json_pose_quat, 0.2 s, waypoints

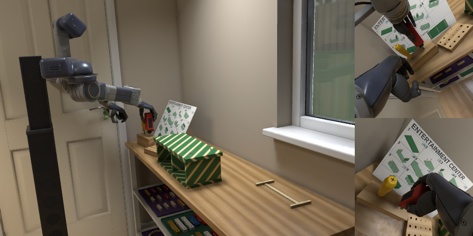R 504 288 937, 8 1 -100, 99 12 8, 38, tips 15 20 125, 21 73 125, 4 73 125, -13 72 122, -27 72 109. L 331 340 932, 0 0 -100, -100 0 0, 8, tips 18 -30 107, 18 -64 108, 6 -43 74, -10 -40 66, -22 -39 59. Base. Camera -73 -1583 1330, 38 91 -20, 92 -39 -6
{"right": {"position": [0.504, 0.288, 0.937], "rotation": [0.025, 0.662, 0.748, 0.032], "gripper": 0.038, "thumb": [0.015, 0.020, 0.125], "index": [0.021, 0.073, 0.125], "middle": [0.004, 0.073, 0.125], "ring": [-0.013, 0.072, 0.122], "little": [-0.027, 0.072, 0.109]}, "left": {"position": [0.331, 0.340, 0.932], "rotation": [0.002, 0.707, -0.707, 0.001], "gripper": 0.008, "thumb": [0.018, -0.030, 0.107], "index": [0.018, -0.064, 0.108], "middle": [0.006, -0.043, 0.074], "ring": [-0.010, -0.040, 0.066], "little": [-0.022, -0.039, 0.059]}, "base": [0.000, 0.000, 0.000]}

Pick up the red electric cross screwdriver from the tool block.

{"right": {"gripper": 0.020, "thumb": [0.022, 0.073, 0.097], "index": [0.020, 0.044, 0.115], "middle": [0.004, 0.059, 0.120], "ring": [-0.012, 0.063, 0.120]}, "left": {"position": [0.331, 0.340, 0.931], "thumb": [0.017, -0.030, 0.107], "index": [0.018, -0.063, 0.108], "middle": [0.006, -0.044, 0.074], "ring": [-0.010, -0.040, 0.065], "little": [-0.021, -0.039, 0.059]}}
